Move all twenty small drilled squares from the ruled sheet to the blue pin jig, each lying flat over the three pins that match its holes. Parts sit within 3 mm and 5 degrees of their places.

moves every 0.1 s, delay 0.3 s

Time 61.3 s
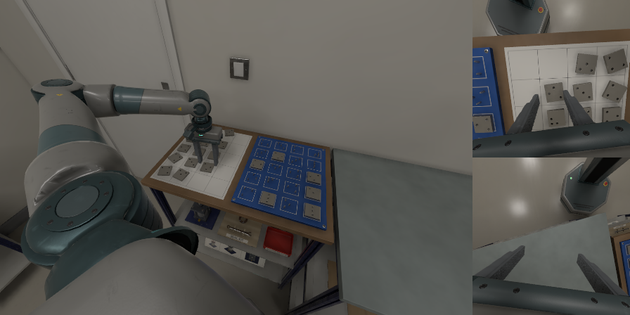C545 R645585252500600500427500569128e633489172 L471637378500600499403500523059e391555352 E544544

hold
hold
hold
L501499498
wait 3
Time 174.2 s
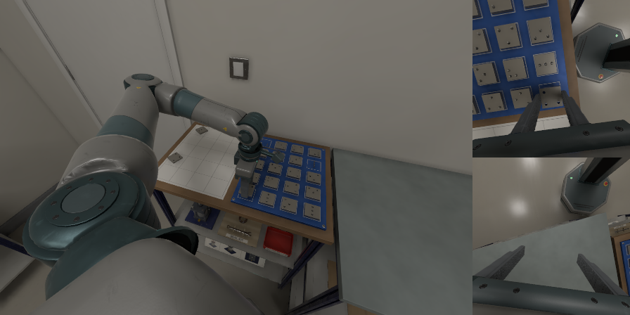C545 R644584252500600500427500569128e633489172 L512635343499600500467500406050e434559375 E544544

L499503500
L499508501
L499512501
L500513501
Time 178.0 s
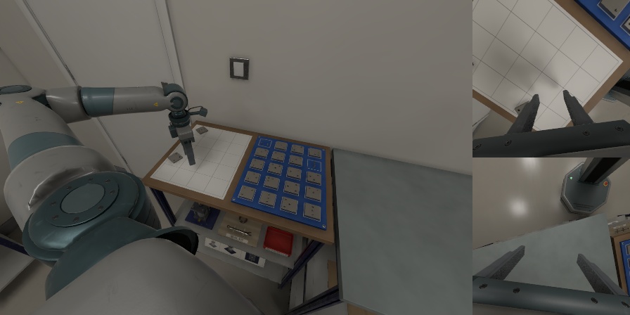C545 R645584252500600500427500569128e633489172 L448633383500600499551500414059e377553337 E544544

L477508513501485500500
L487505506500491500500
L494502502
hold
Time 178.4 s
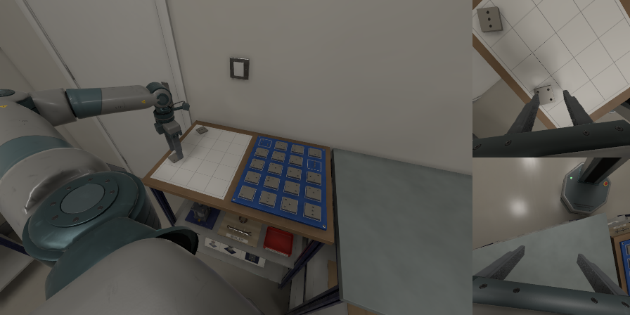C545 R645584252500600500427500569128e633489172 L434636392500600499569500428059e374553333 E544544

hold
hold
hold
hold
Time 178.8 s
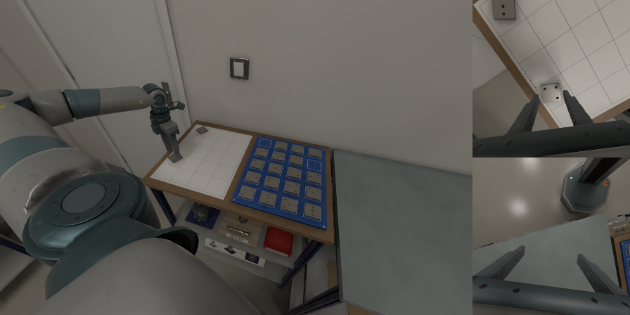C545 R645584252500600500427500569128e633489172 L431637393500600499573500432059e374552333 E544544

L501498499
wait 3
L500506498
L500513498
L500517498
L500515499501499500500
L499511499
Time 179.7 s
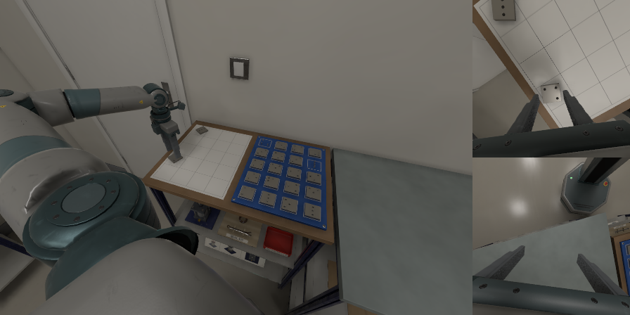C545 R645584252500600500427500569128e633489172 L432638393500600499573500432059e374552334 E544544

L499506499
L500502499
hold
hold
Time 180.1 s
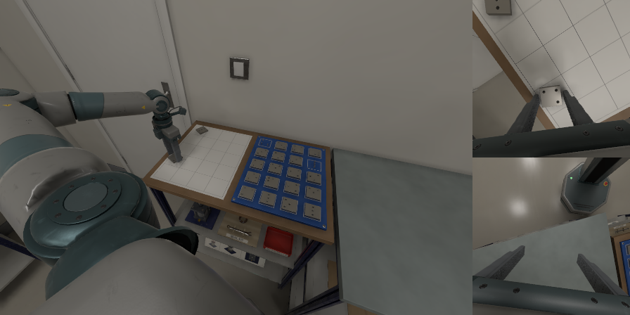C545 R645584252500600500427500569128e633489172 L431643393500600500574500432059e375552334 E544544

L500499498500500500482
hold
hold
hold
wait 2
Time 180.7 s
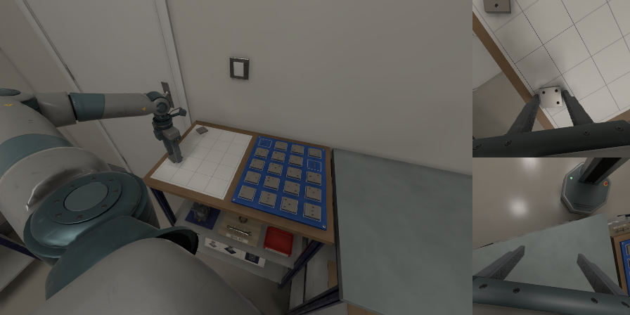C545 R645584252500600500427500569128e633489172 L432644393500600500574500432059e375552334 E544544

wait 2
L500491499
L501484500500502500500
L509476501500509500500e502502504
L519472503500516500500e507503511
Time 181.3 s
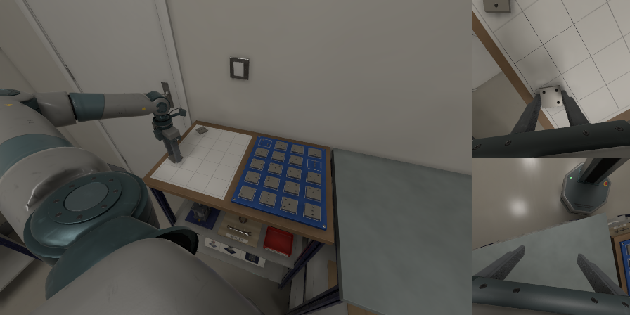C545 R645584252500600500427500569128e633489172 L431643393500600499574500432050e375552334 E544544

L535473506500522500500e516504521
L548476510500524500500
L558483512500525500500
L564489513500526500500
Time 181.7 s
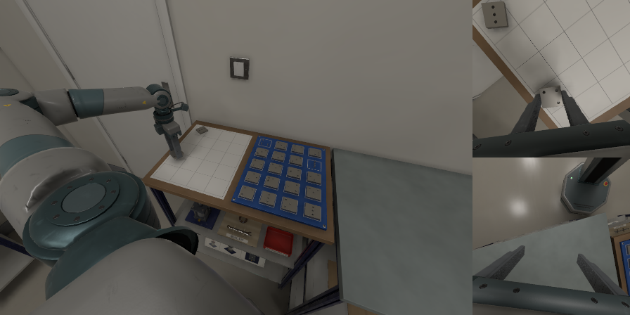C545 R645584252500600500427500569128e633489172 L437635395500600500563500422050e377553337 E544544

L567494513501526500500
L568496513501525500500
L568497513501525500500
L568498513500525500500e554501539
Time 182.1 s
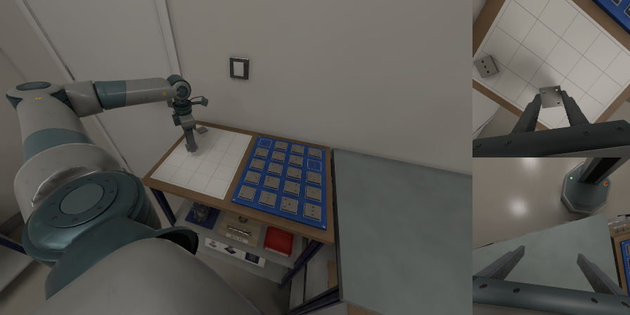C545 R645584252500600500427500569128e633489172 L457631399499600499537500407050e389554350 E544544

L568498514500525500500e557500536
L568498514501525499500e558498533
L568498514501525499500
L568498513501525499500
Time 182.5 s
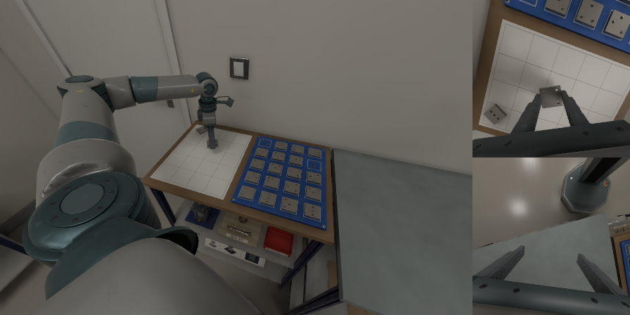C545 R645584252500600500427500569128e633489172 L480631404499600499508500400050e407555363 E544544

L568498513501525500500
L567498513501525500500
L567500514501525500500
L567501514501525499500
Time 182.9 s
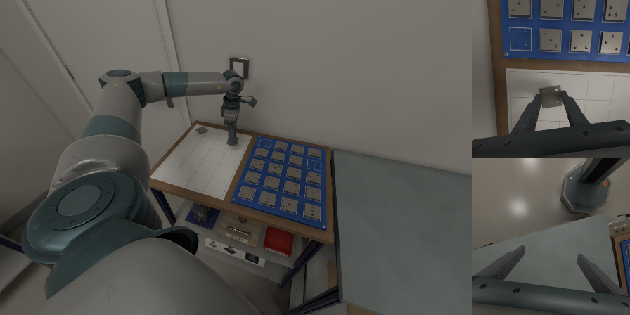C545 R644584252500600500427500569128e633489172 L503631409499600500479500402050e427555373 E544544

L561504512501525499500
L553507510501525499500
L539508508501525500500
L527507505501527500500
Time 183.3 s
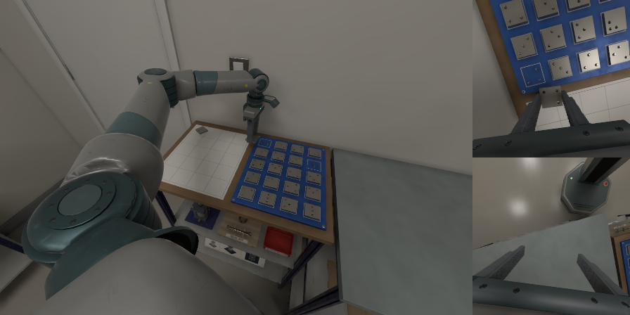C545 R644584252500600500427500569128e632489172 L525632414499600500451500413050e449556377 E544544

L514504503501537500500
L506502501500548499500
L501500500500557499500e504500500
L499499499500560500500
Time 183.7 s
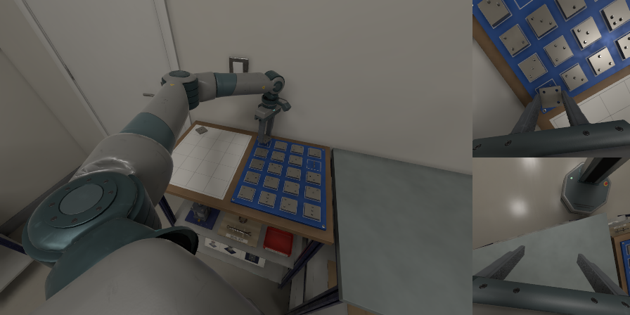C545 R644585252500600500427500569128e632489171 L536635417499600501425500434050e460558378 E544544

L499498499500561500500
L500498499500558500500
L500498499500541500500
hold
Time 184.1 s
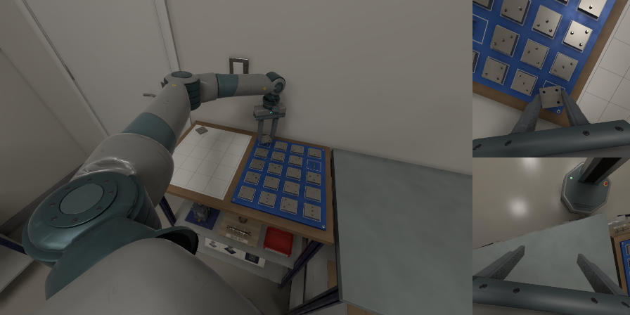C545 R644585252500600500427500569128e633489172 L537636417500600501400500496050e461558378 E544544

hold
L499498499500502500500
hold
hold
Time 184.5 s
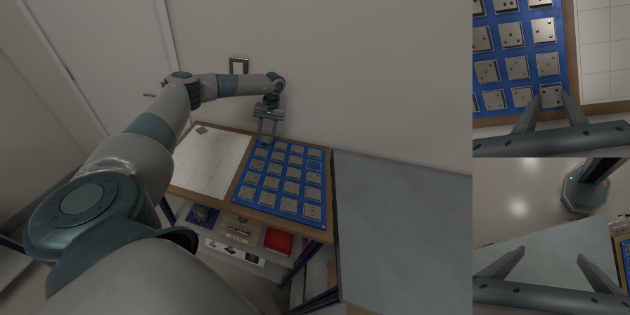C545 R644585252500600500427500569128e632489172 L537636417500600500405500531050e461559378 E544544

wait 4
L499499499
hold
hold
L499503500500501500500
L498508500
L499512500
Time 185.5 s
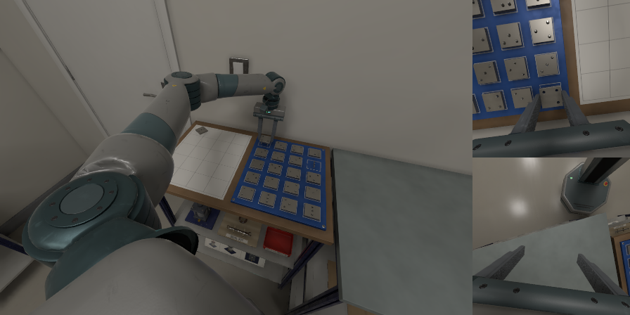C545 R644585252500600500427500569128e632489172 L537636417500600500405500532050e461559378 E544544

L499512500
L499509499
L499506499501500500510
L499502499501501500509
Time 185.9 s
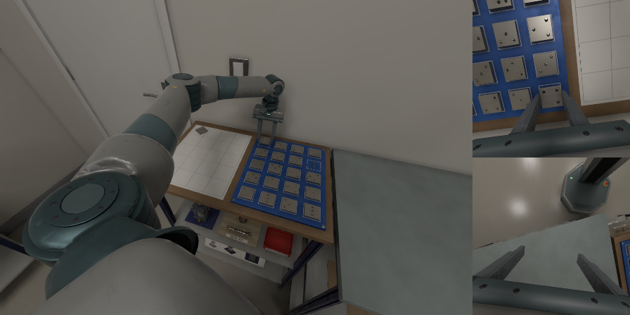C545 R644585252500600500427500569128e632489172 L537639417500600500405500532050e461560378 E544544

hold
L499499499500500500500
hold
hold
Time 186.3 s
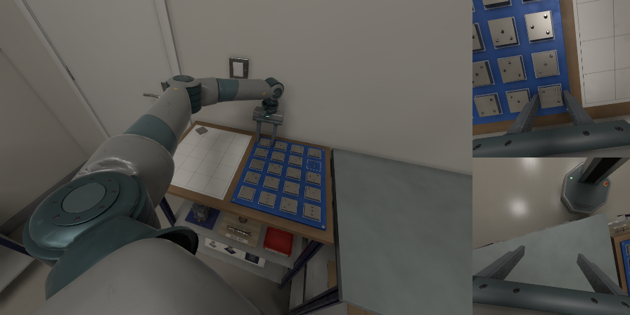C545 R644585252500600500427500569128e633489172 L537641417500600501406500533059e461561378 E544544

L500499499
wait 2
L499492499
L498484499
L492476502500497500500
L482473505500493500500
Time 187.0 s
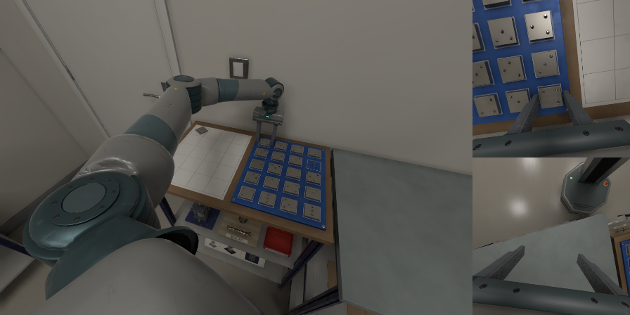C545 R644585252500600500427500569128e633489172 L537641417500600500405500533059e461561378 E544544

L469478510500487500500
L458485513500484500500
L449493517500482500500e465493497
L443497519500482500500
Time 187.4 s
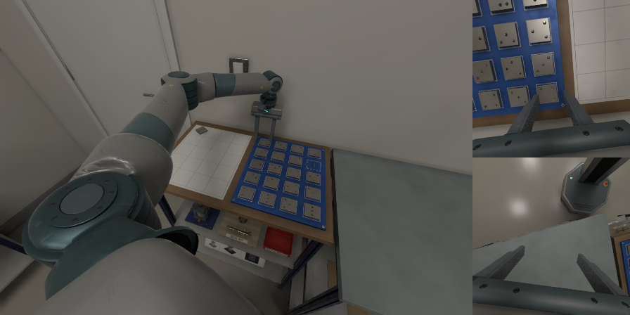C545 R644585252500600500427500569128e632489172 L532633419500600501403500526059e456558378 E544544

L441499520500482500500
L440499520500481500500
L440499520500481500500
L440499520500481500500
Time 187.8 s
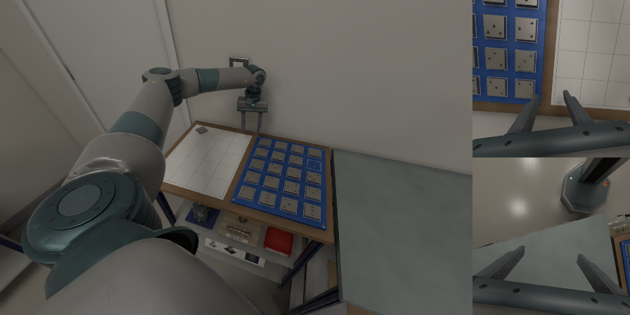C545 R644584252500600500427500569128e633489172 L514631425500600501400500505059e443555377 E544544

L440499520500482500500
L440499519500482501500
L440500520500482501500
L440501519500481500500
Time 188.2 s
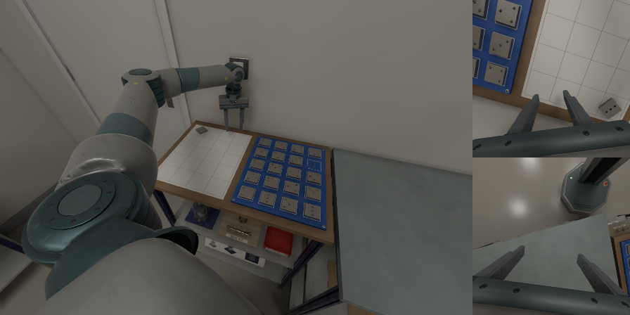C545 R644584252500600500427500569128e633489172 L494631433501600501401501483059e431556374 E544544

L440503520500481500500
L441505519500481500500
L446507518500482501500
L453508515501482501500
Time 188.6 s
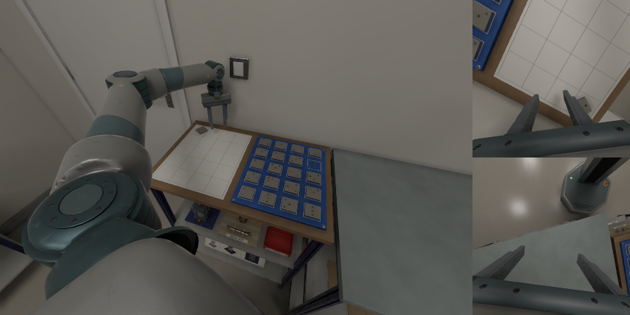C545 R644584252500600500427500569128e633489172 L471632440501600500409501459059e423556371 E544544

L465509511501484501500
L476508507501487500500
L487504503501492500500
L494501501
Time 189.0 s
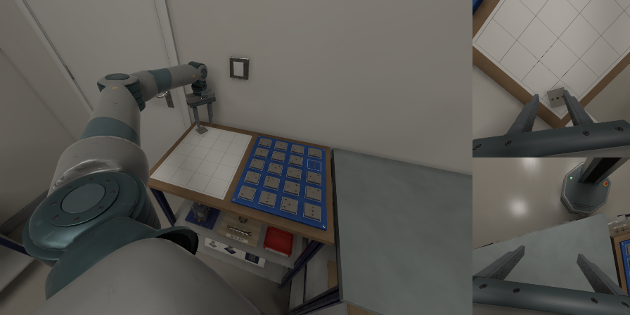C545 R644584252500600500427500569128e633489172 L457635445500600500417500444059e419557369 E544544

hold
hold
hold
hold
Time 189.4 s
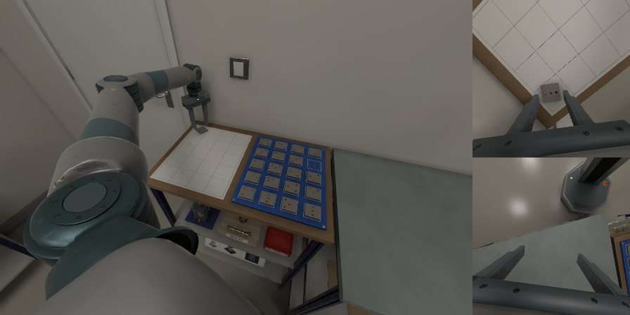C545 R644584252500600500427500569128e633489172 L454637447500600501422500438059e418558369 E544544

hold
L501498498
hold
L501498498
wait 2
L501506499500499500500
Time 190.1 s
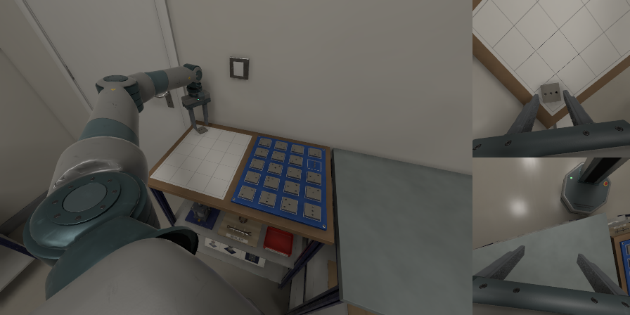C545 R644584252500600500427500569128e633489172 L454637446500600501422500438059e418558369 E544544

L501513499
L501516499e508503504
L501515499
L500510499
L500506498
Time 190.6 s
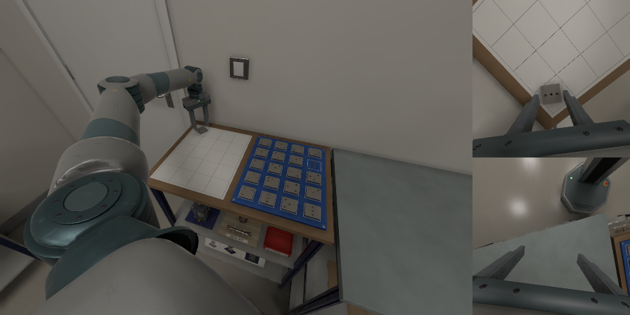C545 R644584252500600500427500569128e633489172 L454640447500600500422500437059e419559369 E544544

hold
hold
hold
L500499499500499500482
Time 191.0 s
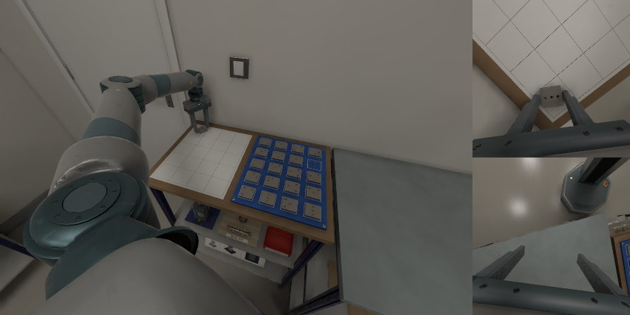C545 R644584252500600500427500569128e633489172 L454643447500600501422500437059e420559370 E544544

hold
hold
hold
L500498498
hold
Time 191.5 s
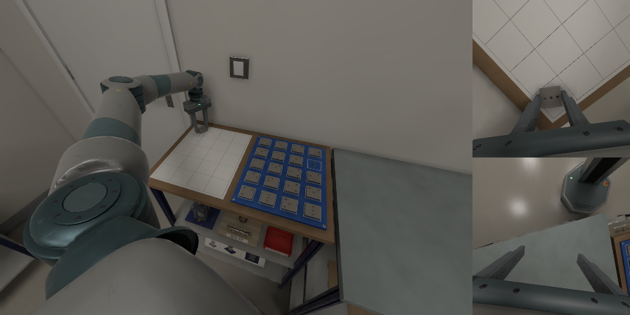C545 R644584252500600500427500569128e633489172 L454643447500600500423500437050e420559370 E544544

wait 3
L500491499
L502483498
L508475495500499500500
L517471490500498500500
L530473483500496500500
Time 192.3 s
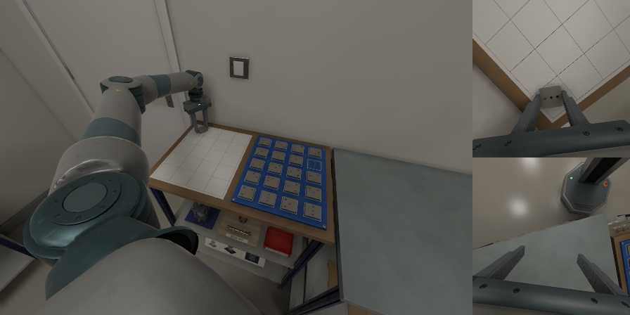C545 R644584252500600500427500569128e633489172 L455642446500600500423500437050e420558369 E544544

L540476477500494500500
L550483473500494500500
L555488470500494500500
L558493469500494500500
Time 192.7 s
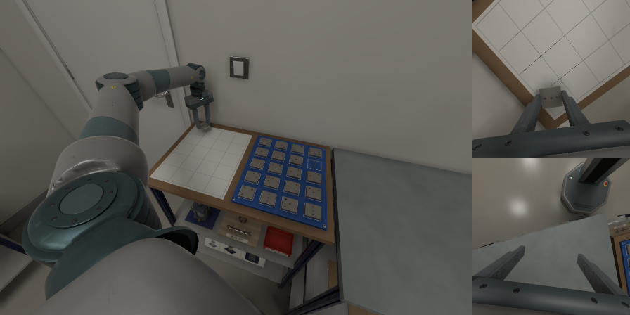C545 R645584252500600500427500569128e633489172 L461634443500600501425500434050e419556369 E544544

L558496469499493500500
L559497468499493500500
L559498468499493499500e528497510
L559498468500493499500e531498510
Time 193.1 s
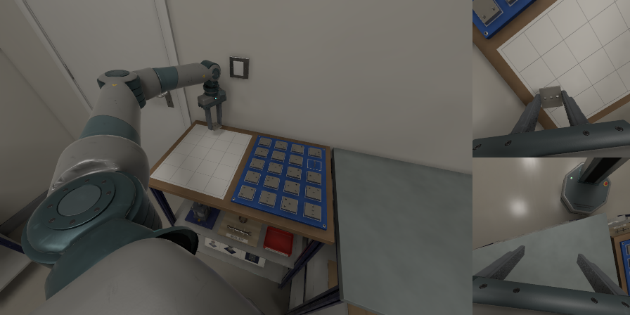C545 R644584252500600500427500569128e633489172 L479631434499600501430500429050e423555371 E544544

L559498468500493499500
L558498468500494500500
L558499468500494500500
L558498469500494500500
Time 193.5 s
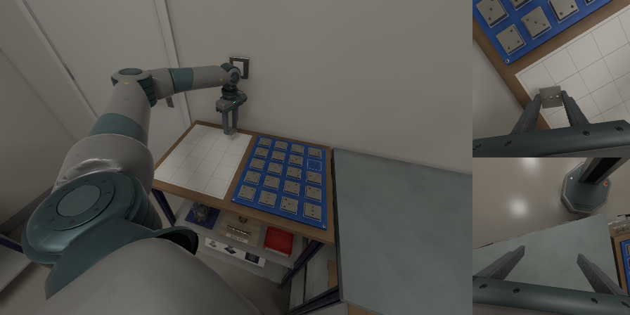C545 R644584252500600500427500569128e633489172 L499631424499600500436500423050e432555374 E544544

L559498469500493499500
L559498469500493499500
L559498468500493499500e548499505
L559498468500494499500
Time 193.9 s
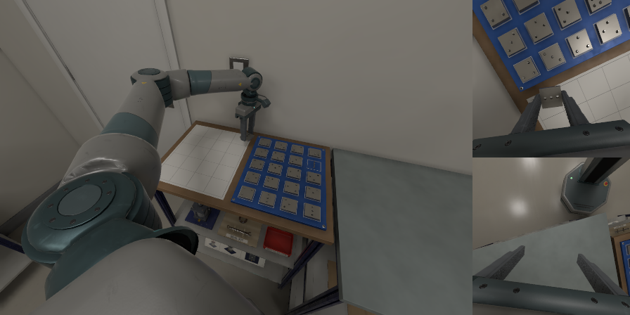C545 R644585252500600500427500569128e633489172 L519631414499600500442500418050e445556377 E544544

L559498469500494500500
L558498469500494500500
L558499469500493500500
L558498469500493499500
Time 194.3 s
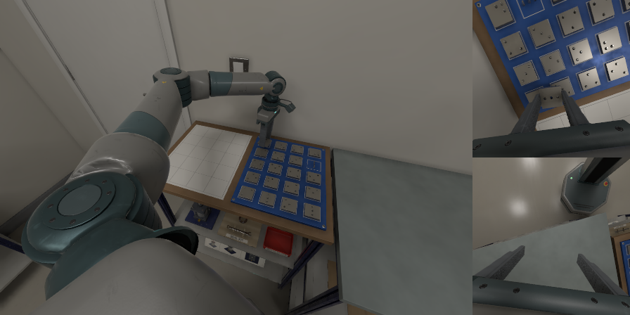C545 R644585252500600500427500569128e632489172 L539631404500600500449500414050e460556378 E544544

L558499469500493499500
L558499469501493499500
L557501469501494500500
L552504471500494500500
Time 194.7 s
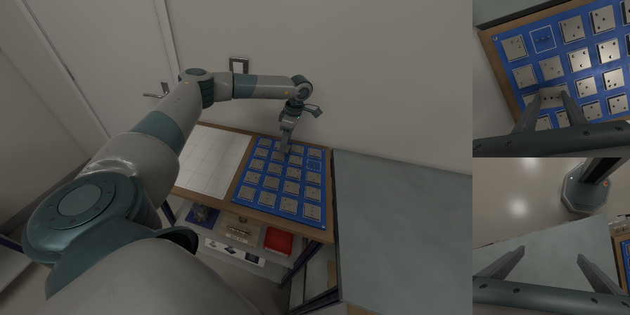C545 R644585252500600500427500569128e632489172 L559631393499600500456500410050e478557377 E544544

L545507475500494499500
L533509482500494499500
L522508488501495499500
L511505493
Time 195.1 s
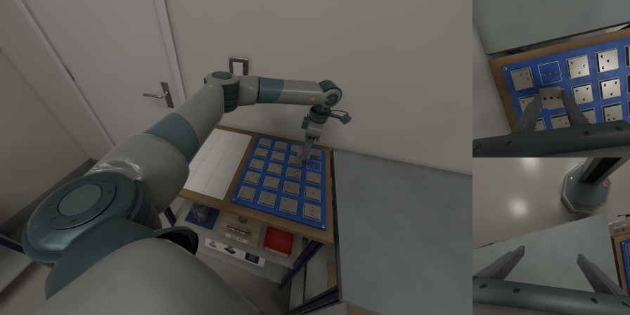C545 R644585252500600500427500569128e632489172 L578632384499600500463499407050e496558373 E544544

hold
hold
hold
hold
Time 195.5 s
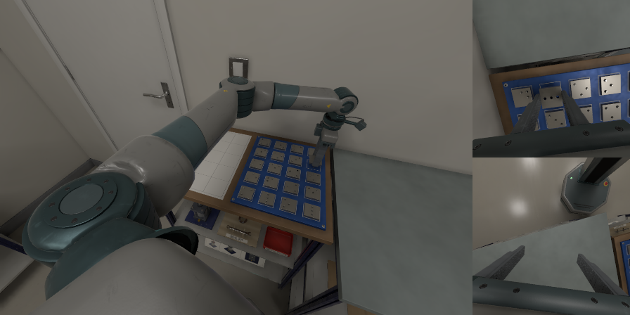C545 R644585252500600500427500569128e632489172 L586635380499600501468500405050e501560370 E544544

hold
L498499500
L497499501
hold
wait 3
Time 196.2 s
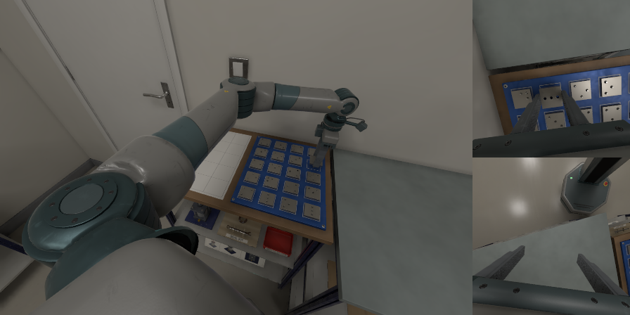C545 R644585252500600500427500569128e632489172 L586636380500600501468500405050e501560370 E544544

L498503499
L498508499
L498513499
L499513499
L499509499e505503498
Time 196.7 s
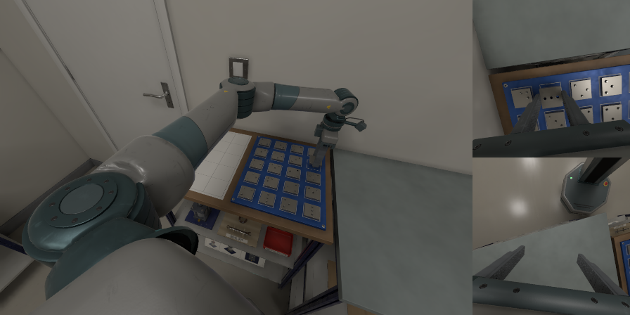C545 R644585252500600500427500569128e632489172 L585636380500600501468500405050e501560371 E544544

L499506499500500500510
L499502499500500500509
hold
hold
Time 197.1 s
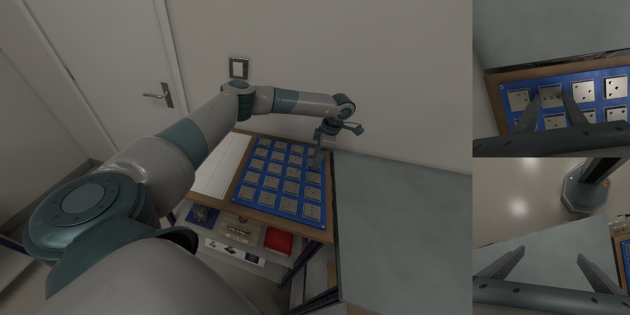C545 R644585252500600500427500569128e632489172 L585641380500600501468500405052e501562370 E544544

hold
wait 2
L499492500
L497484500500501500500
L492476498500504500500
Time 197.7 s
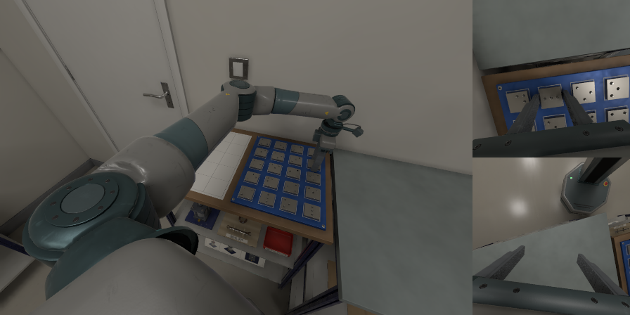C545 R644585252500600500427500569128e632489172 L585641380499600501468500405059e501562370 E544544

L485473496500508500500
L474476493500513500500
L465478491499516500500
L457471489499519500500
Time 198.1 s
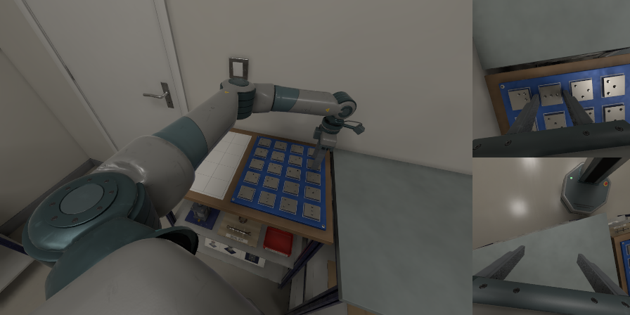C545 R644585252500600500427500569128e632489172 L584635379500600501464501407059e499558371 E544544

L453461488499519500540
L450452487500520500540
L451449487500519500540
L454452487499520501529
